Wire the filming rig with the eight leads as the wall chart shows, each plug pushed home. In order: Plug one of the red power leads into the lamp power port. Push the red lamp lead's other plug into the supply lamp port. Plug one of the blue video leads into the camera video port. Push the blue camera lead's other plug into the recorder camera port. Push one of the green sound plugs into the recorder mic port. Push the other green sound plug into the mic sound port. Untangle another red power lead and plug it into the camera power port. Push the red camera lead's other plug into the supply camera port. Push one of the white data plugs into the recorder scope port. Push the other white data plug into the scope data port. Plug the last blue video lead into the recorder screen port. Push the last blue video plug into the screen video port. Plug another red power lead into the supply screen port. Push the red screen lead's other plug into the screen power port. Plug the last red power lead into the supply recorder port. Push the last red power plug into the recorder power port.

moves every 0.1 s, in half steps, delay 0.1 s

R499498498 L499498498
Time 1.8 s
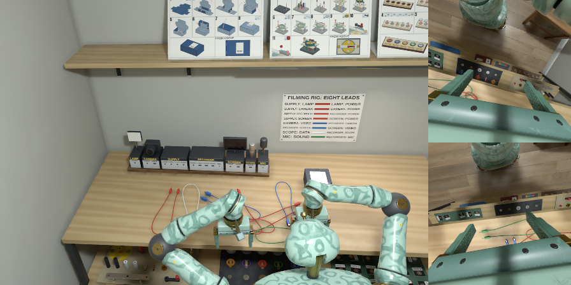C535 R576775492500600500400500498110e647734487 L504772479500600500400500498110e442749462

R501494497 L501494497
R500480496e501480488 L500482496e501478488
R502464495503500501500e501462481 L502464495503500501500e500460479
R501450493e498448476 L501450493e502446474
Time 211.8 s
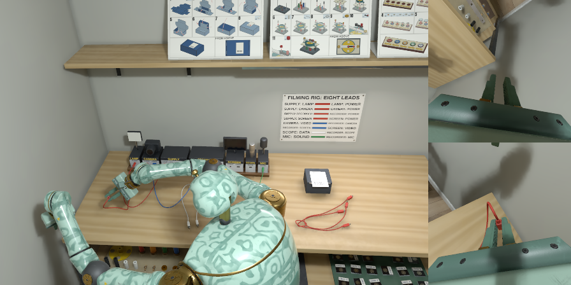C535 R367771547416554491447424537011e485746562 L329769504464589529427493433018e387763445

hold
hold
hold
hold
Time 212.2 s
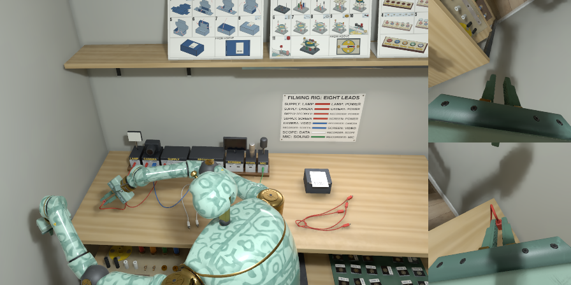C535 R364771543417554488446424535011e482746561 L328769499464589528429493430018e387763441

hold
hold
hold
hold
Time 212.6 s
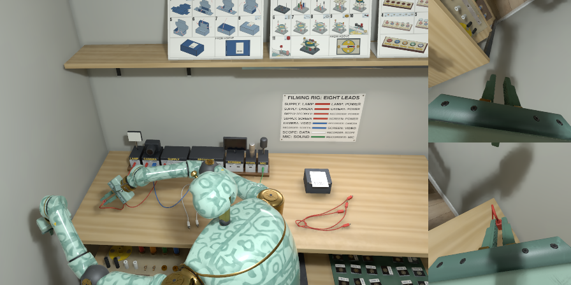C535 R364771543417554488446424535011e482746561 L328769500464589528428493430018e387763441

hold
hold
R511502517504502498500
R526508540510504493500
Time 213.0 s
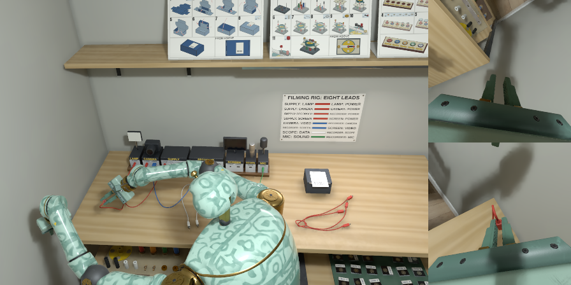C535 R364771543417554488446424535011e482746561 L328769500464589528428493430018e387763441

R550518580517508484500 L503500501
R570526610524510478500 L503500501501500502500
R581528627530512475500e553480544 L503500501
R584524632530512475500e553478540 L503500501503500501500
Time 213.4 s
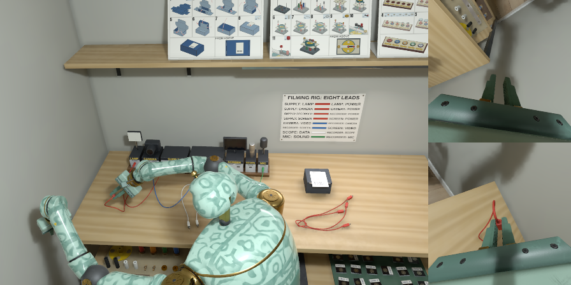C535 R373775558422562499440425530011e489745567 L328769500463589528428493431018e387764441

R585522629530514475500e552480533 L503500501503500501500
R589520627531514474500e547484529
R590516626531516474500e545486526 L502500499501500502500
R593512627531516474500e544486522 L503502501
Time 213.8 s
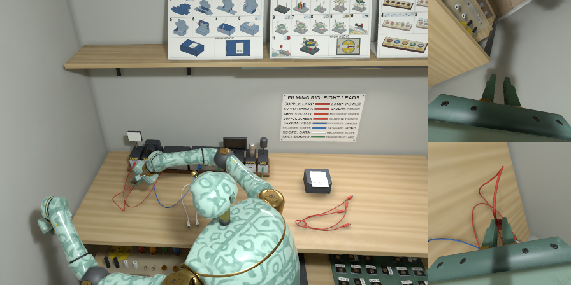C535 R391780585435573521430431520011e500741575 L328770500463588529429493430018e387764441

R594512624533516473500e537488519 L501502502501500502500
R597510625533516473500e536492517 L503500501
R595518622531516474500e534502516 L503502501504500503500
R587530617530514475500e527512513 L504504503
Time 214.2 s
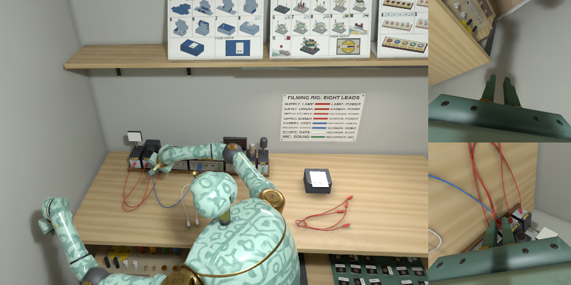C535 R410783612452575545420441513011e509739579 L329770500462587530429493430018e388765440

R561558588520508482500e514528509 L504506503505500504500
R529578555510504493500e499536503 L502504504505500504500
R511570528e494536501 L502504504505500504500
R504544512 L501502502
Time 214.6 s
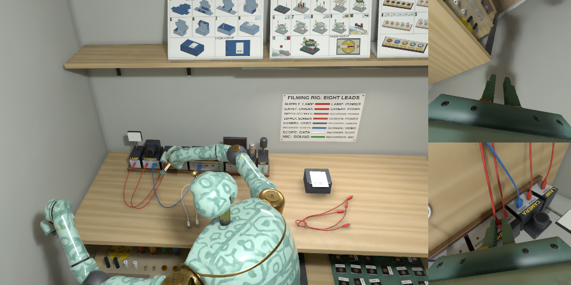C535 R423795631465573559414450511011e512744581 L329771501459585533429493430018e388768439

R502520504 L502500499
hold
R499500498502498499500
hold
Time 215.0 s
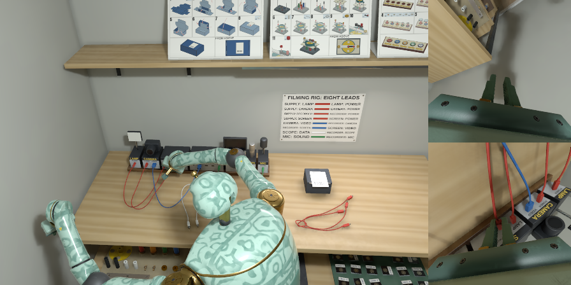C535 R423801633465573559414450511011e512747581 L329772502458585534429493430018e388769439

R501500497500500500500
hold
R502498499
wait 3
R500500504
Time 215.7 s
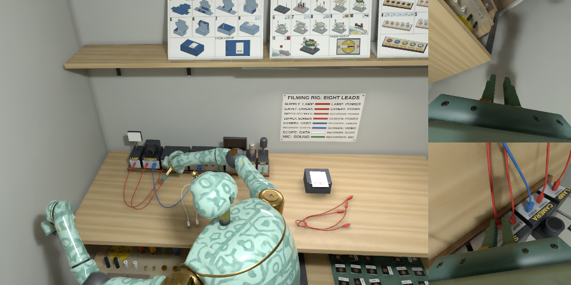C535 R423801632465573559414450510011e512747581 L329772502459585533429493430018e388769439

R499502512500498500500
R500502521
R501502527
R502500524
